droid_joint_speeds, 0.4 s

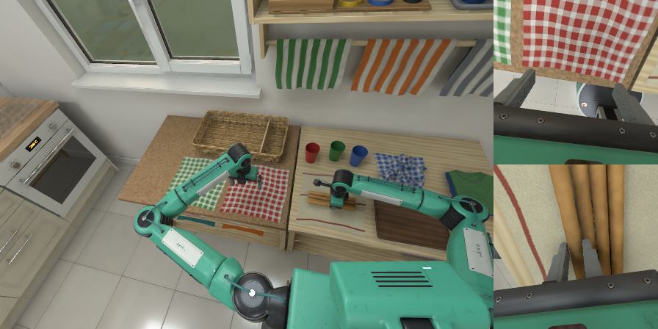R joints 79 18 -91 97 79 -87 -9, 539 9 41, 0 0 -100, 100 -2 0, 20. L joints 89 72 -80 115 93 -98 43, 495 391 185, 0 0 -100, 0 -100 0, 110. Torso joints 543. Base. Camera 19 180 1038, 55 22 -80, 23 -97 -11

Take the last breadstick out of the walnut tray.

[0.02, -0.03, 0.03, -0.17, 0.03, -0.01, -0.15, 0.84, 0.00, 0.00, 0.00, 0.00, 0.00, 0.00, 0.00, 0.00, 0.000, 0.000, 0.000, 0.000]
